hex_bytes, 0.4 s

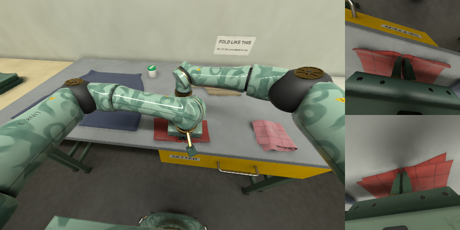R 41 422 348, -1 99 -13, 100 0 -9, 4. L 43 421 247, 1 98 21, -100 0 8, 8. Base. Head 6 49. Camera 1277, 0 75 66, 100 0 0

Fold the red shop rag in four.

7D080269C800800800FFF7AC7F969D800800800F64800800800800800
